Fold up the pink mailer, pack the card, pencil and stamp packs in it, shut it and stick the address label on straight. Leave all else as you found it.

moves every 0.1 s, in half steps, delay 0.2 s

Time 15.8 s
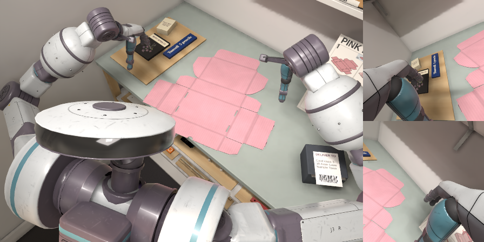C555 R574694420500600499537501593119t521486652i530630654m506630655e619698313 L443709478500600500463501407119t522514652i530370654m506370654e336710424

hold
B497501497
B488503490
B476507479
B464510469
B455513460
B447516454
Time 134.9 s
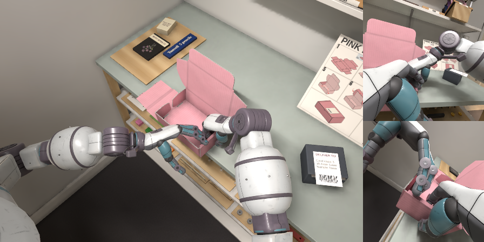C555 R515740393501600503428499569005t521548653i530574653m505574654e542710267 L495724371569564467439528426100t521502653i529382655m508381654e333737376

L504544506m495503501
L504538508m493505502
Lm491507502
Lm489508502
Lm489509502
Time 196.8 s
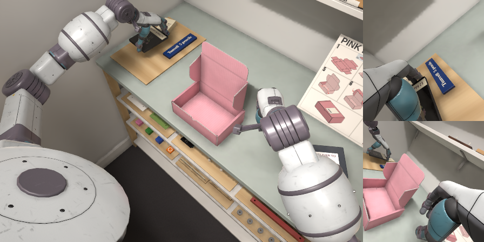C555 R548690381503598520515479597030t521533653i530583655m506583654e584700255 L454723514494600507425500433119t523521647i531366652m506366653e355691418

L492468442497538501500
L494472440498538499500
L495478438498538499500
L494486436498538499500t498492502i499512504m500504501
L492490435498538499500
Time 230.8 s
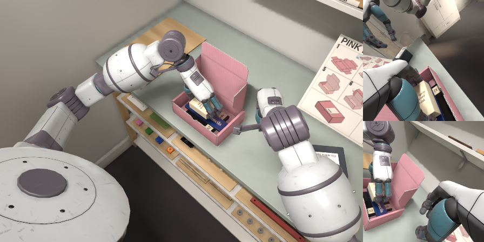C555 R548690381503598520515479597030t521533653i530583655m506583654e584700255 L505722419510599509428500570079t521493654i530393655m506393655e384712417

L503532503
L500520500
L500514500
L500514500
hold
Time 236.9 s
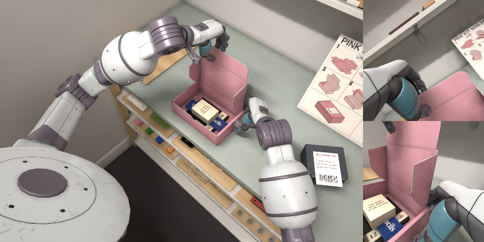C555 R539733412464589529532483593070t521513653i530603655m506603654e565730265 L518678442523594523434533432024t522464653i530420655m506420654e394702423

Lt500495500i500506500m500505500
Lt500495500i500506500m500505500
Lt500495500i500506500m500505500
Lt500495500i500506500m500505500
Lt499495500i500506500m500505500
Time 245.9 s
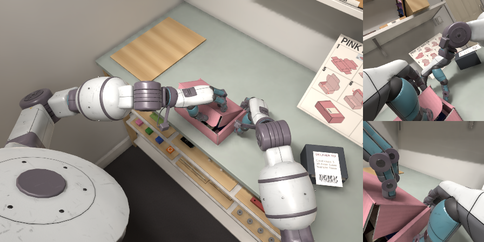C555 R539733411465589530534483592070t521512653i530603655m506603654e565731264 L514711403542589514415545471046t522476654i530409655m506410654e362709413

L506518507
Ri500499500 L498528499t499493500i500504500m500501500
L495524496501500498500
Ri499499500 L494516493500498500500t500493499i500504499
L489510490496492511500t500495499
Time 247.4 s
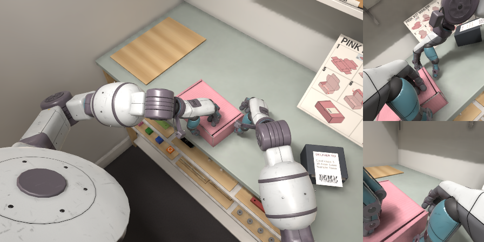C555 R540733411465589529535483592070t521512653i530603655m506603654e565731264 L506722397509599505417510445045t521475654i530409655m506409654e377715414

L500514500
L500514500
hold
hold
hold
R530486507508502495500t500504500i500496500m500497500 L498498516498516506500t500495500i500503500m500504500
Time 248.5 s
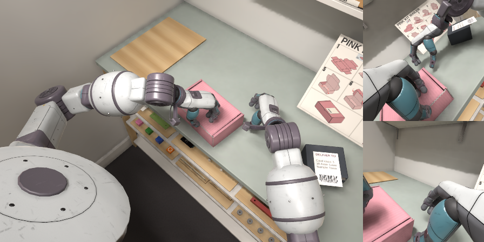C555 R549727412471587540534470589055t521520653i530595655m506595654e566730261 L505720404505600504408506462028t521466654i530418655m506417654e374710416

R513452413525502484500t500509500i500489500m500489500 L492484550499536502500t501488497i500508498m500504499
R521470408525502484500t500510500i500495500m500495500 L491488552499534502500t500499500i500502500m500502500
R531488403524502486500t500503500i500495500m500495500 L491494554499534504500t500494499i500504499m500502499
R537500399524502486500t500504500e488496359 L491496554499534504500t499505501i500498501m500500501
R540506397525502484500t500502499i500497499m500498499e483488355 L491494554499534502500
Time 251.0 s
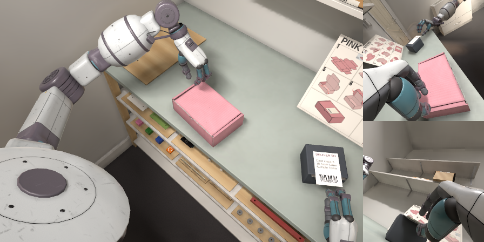C555 R596726332513531594505405531020t521538653i530578654m506578654e548723170 L498712445498600501418498558020t521462653i530422654m506421655e383696424

R506504536494500500500
R507504545
R506502543
R503500531
R503498520
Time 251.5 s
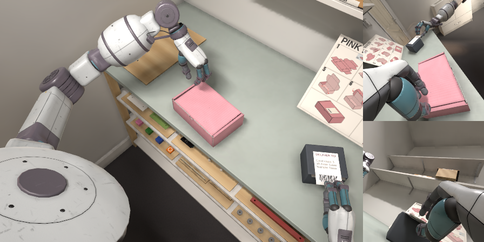C555 R597727339513534593505406533020t521538653i530578654m506578654e551724175 L498712446498600501418498558020t521462653i530422654m506421655e383696424

hold
hold
Rt500503500i500499500m500498500
R500500500t500506500i500495500m500495500
Rm500495500
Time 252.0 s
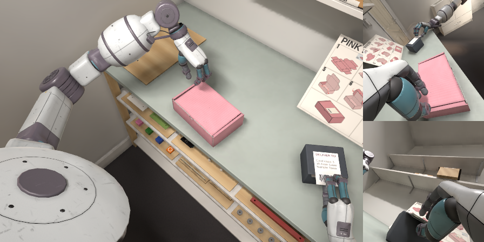C555 R597726343513534593504406533020t521538653i530578654m506578654e552726179 L498712445498600501418498558020t521462653i530422654m506421655e383696424

Rt500505500i500495500m500495500
Rt500505500i500495500m500495500
Rt500505500i500495500m500495500
Rt500505500i500495500m500495500
Rt500505500m500499500
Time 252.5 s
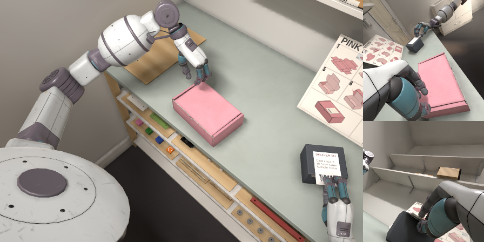C555 R597727343513534593504406533005t522545653i530571655m506571655e552726179 L498712445498600501418498558020t521462653i530422654m506421655e383696424

Rt500501499i500498499m500499499
Rt500503498i500497498m500498498
R501498503
R500482504t500504499i500496499m500497499
R501462509
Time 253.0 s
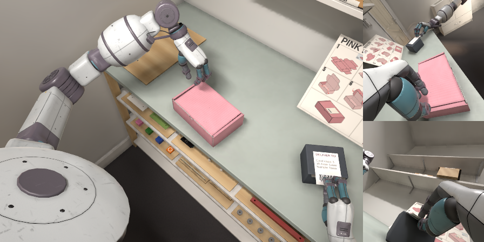C555 R597726343513534593504406533000t522549653i530569654m506569654e552726179 L497712445498600501418498558020t521462653i530422654m506421655e383696424

R503452516
R504452518
R503452516
R500452511
R500450506
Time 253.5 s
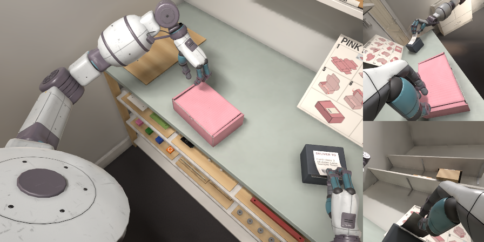C555 R598716347513534593505406534000t522550653i530567654m506568654e555724181 L497712445498600501418498558020t521462653i530422654m506421655e383696424

R500454504
R501472503
R499490502
hold
R500500500
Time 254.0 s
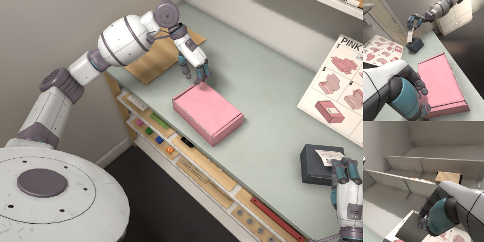C555 R598706348513534593504406534000t522550653i530567654m506568654e559720182 L497712445498600501418498558020t521462653i530422654m506421655e383696424

R495500502500502500500
R465500521500508500500
R432500541500514500500
R416500548500518500500
R417498546500518500500
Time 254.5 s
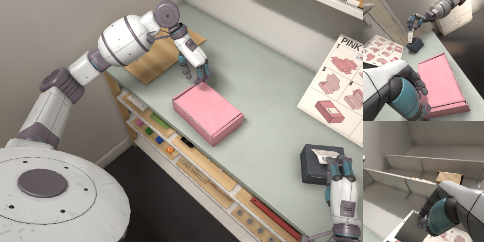C555 R593706351516534593506406533000t522550653i530567654m506568654e556725184 L498712445498600501418498558020t521462653i530422654m506421655e383696424

R414498547501518498500
R409498552503518499500e390606596
R405500555502520501500e390588596
R407498555500520500500e393572595
R405498555501520498500e388562597
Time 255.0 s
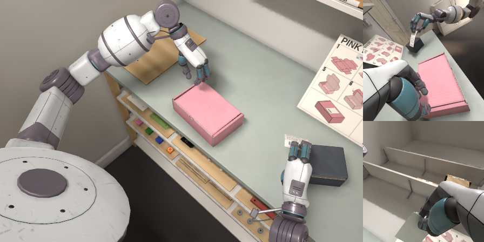C555 R570705365532533589511406531000t522550653i530567654m506568654e530758205 L498712445498600501418498558020t521462653i530422654m506421655e383696424

R405498555503520499500e387550593
R405498557502520501500e391538588
R402496558501518498500e397526584
R404498558501518498500e403518579
R407500562500520500500e413510579
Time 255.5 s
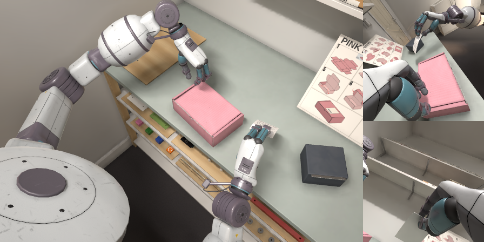C555 R545704379548532581517405528000t522550653i530567654m506568654e499774231 L498712445498600501418498558020t521462653i530422654m506421655e383696424

R411502568500520500500e435502578
R420504577501520498500e465494579
R427506584501520498500e499488585
R430508587500520500500e526482591
R434508582500518500500e541476592
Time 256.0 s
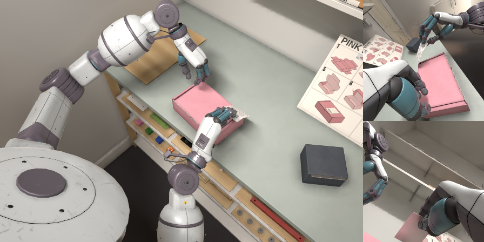C555 R522705398563531571521405523000t522550653i530567654m506568654e479776253 L497712445498600501418498558020t521462653i530422654m506421655e383696424

R445508569501516498500e546474583
R461512549500510500500e543476563
R480516525498504499500e538486531
R495516507e529494508
R500512500499500502500e515498499
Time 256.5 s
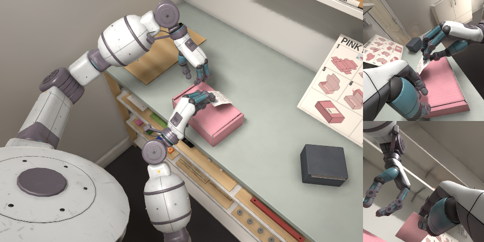C555 R507707415573530561523405519000t522550653i530567654m506568654e488770276 L497712446498600501418498558020t521462653i530422654m506421655e383696424

Re504498501
hold
hold
R495512502496498505500e512496502 L510502489503508503500
R492524504491498512500e526492505 L522504476506518507500
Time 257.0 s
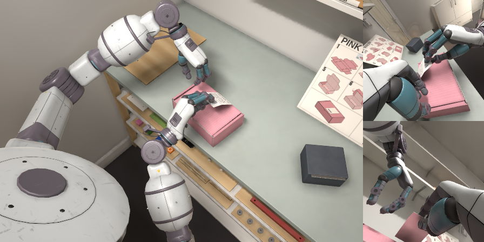C555 R507709416573531561524405519000t522550653i530567654m506568654e492769277 L497712445498600501418498558020t521462653i530422654m506421655e383696424

R492528497485498518500e524492509 L530506471507520509500
R492528493481500523500e517494513 L530506471507518509500
R488526491478500524500e512492515 L537510464504512506500
R488522491481500523500e511490517 L546516457
R493514495488500515500e509494512 L548518451
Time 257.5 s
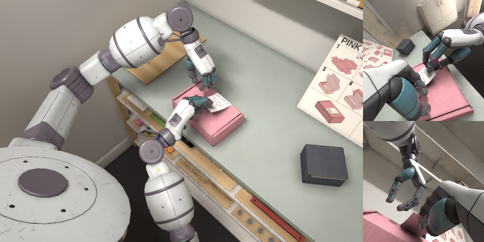C555 R505717415567548557537412531000t522550653i530567654m506568654e497767279 L504713439493599507428490568020t521462653i530422654m506421655e392696425

L540518455
R498500499 L526522469
L513528483
L502526494
L501522498
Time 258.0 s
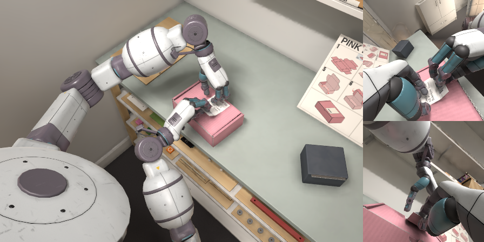C555 R503720414562557553544418537000t522550653i530567654m506568654e498766281 L514719429492599507428489569020t521462653i530422654m506421655e400699424

L500520500
L499524502i500498501
Rt500505498 L497524503i500496501
Rm500500501 Li500495502
Li500494502m499498501
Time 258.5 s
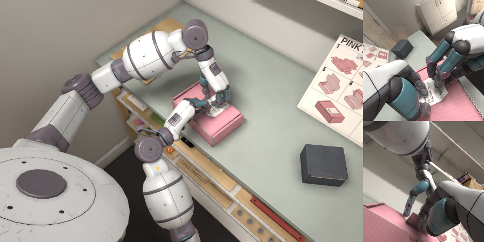C555 R504720414562557553544418537000t522548653i530567654m506568654e498766281 L514722428493600506428491569017t521462653i530426653m506423654e400702423

Li500493502
Rt500504499m500499499
R499494502t500502500i500499500e512494507 L498524506i500492503m500497501
R501492503t500499500i500501500m500501500e524490511 L498526506i500491503
R503492503e527488512 L499528504
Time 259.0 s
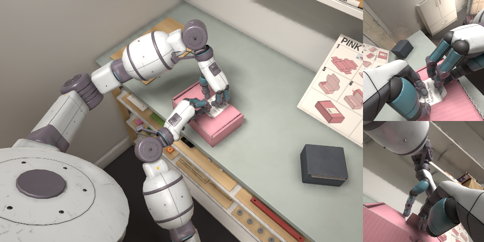C555 R504720414562557553544418537000t522548653i530567654m506567655e498766281 L514722428494600506428491569018t521462653i530425653m506423654e399702423

R502492505t500500499i500502500m500502500e526488512 L499530504i500490503m500497502
R501492503i500502500m500502500e514492509 Li500489503
R496490499t500500499i500504500m500504500e504498506 Li500488503
R494490498t500498498i500507500m500507500
R492488497t499497498i500508500m500508500 Li500487503
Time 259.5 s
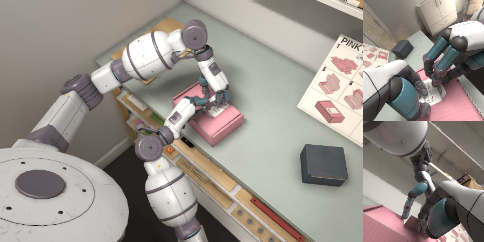C555 R504718414562557553544418537007t522541654i530569654m506569654e504763283 L514722428494600506428491569018t521462653i530425654m506422654e399702423

R491488495i500507501 Li500486503
R488488493t499503497 Li500485503
R486486491t499507497e502496505 Lm500496502
R484484490t499509497e512492509 Li500484504
Rt499511498e510494508 Lm499495503
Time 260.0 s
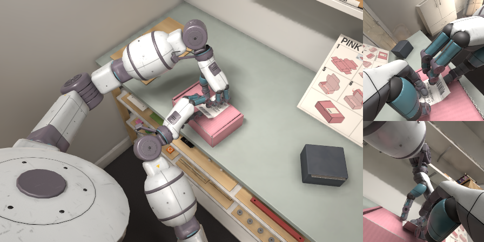C555 R503716413563557553544418537027t522531654i530578655m506578655e504763284 L514722428494600506429491569018t521462653i530424654m506423654e399702423

Rt499513498 L500532504i499486503
Rt499513497
Rt500513497
Rt500513497
R494490498t500509498 Lm500495502
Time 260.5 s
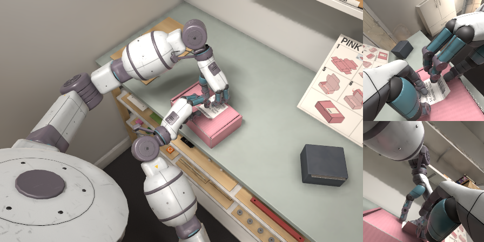C555 R502715412563557554543418537024t521534654i530578655m506578655e507762285 L514722428494600506429492570019t521462653i530422655m505422654e399702423

R498494499t500497502
Rt500494502 Li500486503
hold
Rt501497501
hold
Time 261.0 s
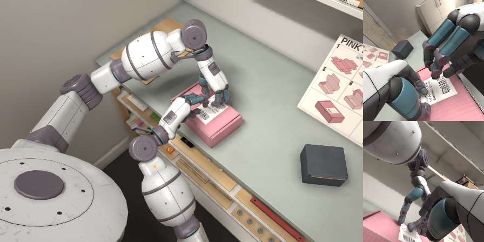C555 R500713411562557554544418537018t521540653i530578655m506578655e506762285 L514722428494600506428492569020t521462653i530422655m505422654e399702423

hold
hold
R504504506 Li500485503m501496502
R505506508
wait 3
R520486469493500506500t500498500i500502500m500503500
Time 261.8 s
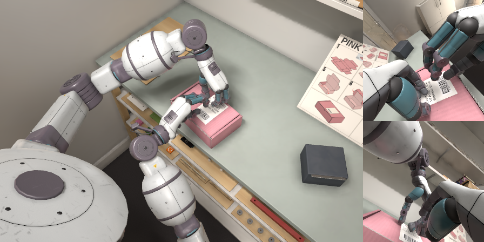C555 R501713412562557554544418537020t522538654i530578655m506578655e506762285 L514721428494600506428492569020t521462653i530422655m506422655e399702423

R539470434489500513500t500494500i500506500m500506500e516506474 L501530503
R557464425488500515500t500491500i500509500m500509500e527502474 L501520503m500496502
R571468434488502515500t500489500i500511500m500511500e529498479 L500508500i499486502
R584470446486502514500t500489500i500511500m500511500e533494486 L497506486500494500500
R590470452486502514500t500489500i500511500m500511500e540488491 L494506470497488497500i500490501m499498501e469504497
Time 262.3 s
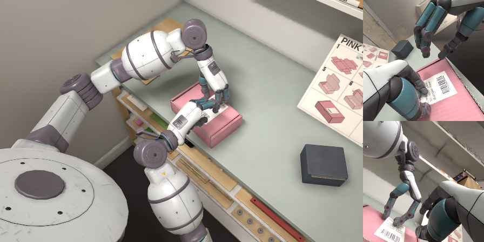C555 R510707398557566549550425542033t522531654i530585655m506585655e509763281 L514721428493600506428491569021t521462653i530420655m506420655e399702423

R592470453488502515500t500488500i500511500m500511500e543486494 L489506462497486497500i500494501m499499500
R592470453489502513500t500488500i500511500m500511500e543484494 L486506463498486495500i501498500m499500500
R592472453487502512500t500488500i500511500m500511500e544482497 L485508467496486494500i501502500m500501499
R586474457489502513500t500488500i500511500m500511500e543478499 L484510475495488496500i501505499m500503499
R554482475493502508500t500489500i500511500m500511500 L488516485497494497500i501506499
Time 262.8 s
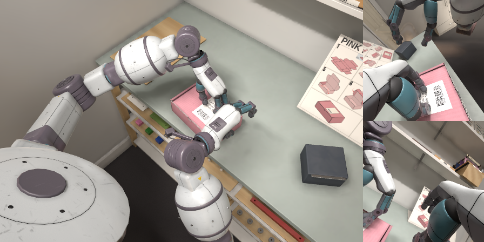C555 R534700385548578540560437550068t521514654i530602655m506602655e520760278 L512721420497600503421496561027t521462653i529411656m505418656e392703422

R521492495t500489500i500511500m500511500 L495520496i500506499m500502499
R505498504 L496520500i500506499
R504498508 Li500506499
R506498507 L497510503i501507499
R504498506 L493500502i501507499
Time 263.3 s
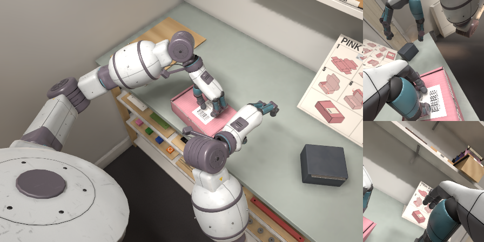C555 R544697380544582537563443552100t521498654i530618655m505618655e526757278 L510722417500600500418500558023t521462653i529416655m505422655e387705421

R502498505 L482498491i500506499
R503498503 L472498479i500501500
R504496501 L469500474i500499500
R503496503 L470504476
R505498504 L481512487
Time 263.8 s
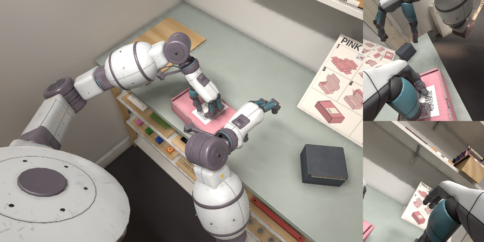C555 R545696382544582536563442552101t521497654i530618655m505618655e527756280 L506722414499600501418499558019t521462653i530424654m505422654e384704421

R505498504 L493516495
R505498504 L500516500
R505498504 L500514500i500499501
R505498504 L500504500i500498501m501499501
R504498506 L499496502
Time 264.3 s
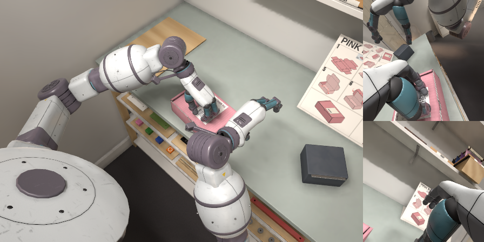C555 R546695382545582537563442552101t521497654i530618655m505618655e527755280 L503723411499600501418499558019t521463653i530423654m505422654e379705420

R503498503 L500496500
L500496500
hold
hold
hold
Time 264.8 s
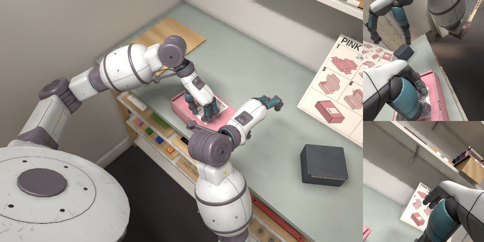C555 R547694383544582537563442552101t521497654i530618655m505618655e528755281 L503722411499600501419498558020t521462653i530421655m506421655e379704420

hold
R498500499
R497498497
R497498497
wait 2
L500498500i500501500
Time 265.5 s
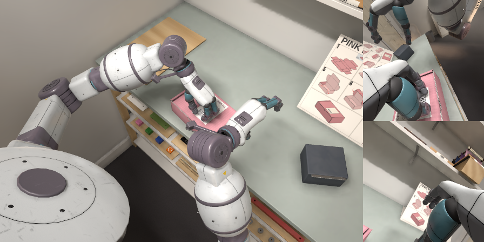C555 R546694382545582537563442552101t521497654i530618655m505618655e527755281 L503722411499600501419498558020t521462653i530421655m506421655e379704420

L497480503t500503500i500497500m499497500
L491460512t500507500i500494500m499493500
L476458530t500510500i500490500m500490500
L459464549t500511500i500489500m500489500
L447468564t500512500i500489500m500489500
L442472570t500512500i500489500m500489500
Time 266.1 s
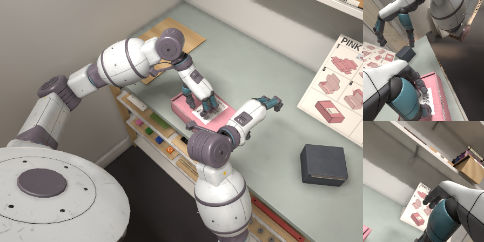C555 R546694382544582537563442552101t521497654i530618655m505618655e527755281 L500715415499600501419498558032t521468653i530416655m506415655e378701421

L440474570t500512500i500489500m500489500e457468501
L440474570t500512500i500489500m500489500e463468501
L442472570t500511500i500489500m500489500e466470500
L442474570t500511500i500489500m500489500
L442474570t500511500i500488500m500489500
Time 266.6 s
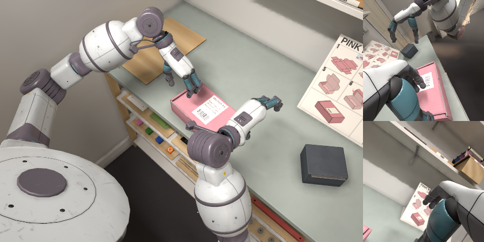C555 R546694382544582537563442552101t521497654i530618655m505618655e527755281 L485707433499600501419499558067t521486653i530398655m506398655e367694421

L440474570t500510500i500490500m500491500
L440474570
L446476565
L468484541
hold
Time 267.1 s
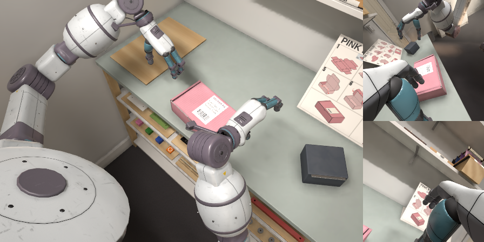C555 R546694382544582537563442552101t521497654i530618655m505618655e527755281 L468700452499600501419499558099t521502654i530382655m506383655e360687421

hold
hold
hold
hold
hold
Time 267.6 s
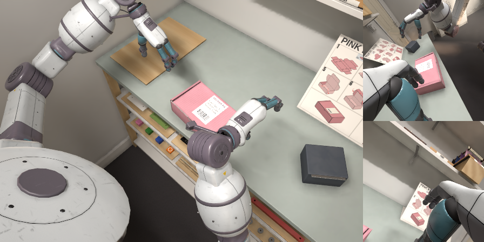C555 R546694382544582537563442552101t521497654i530618655m505618655e527755281 L464698457499600501419499558100t521503653i530382655m506382655e360686421

hold
hold
hold
hold
hold
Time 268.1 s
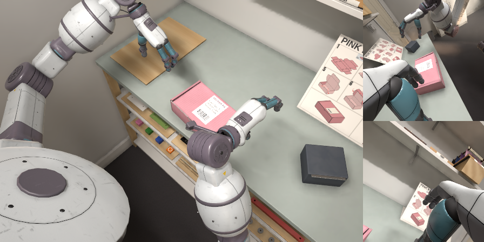C555 R546694382545582537563442552101t521497654i530618655m505618655e527755281 L464698457499600501419498558100t521503653i530382655m506382655e360686421

hold
hold
hold
hold
hold
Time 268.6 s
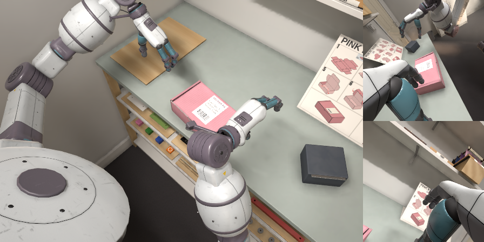C555 R546694382545582537563442552101t521497654i530618655m505618655e527755281 L464698457499600501419498558100t521503653i530382655m506382655e360686421

done
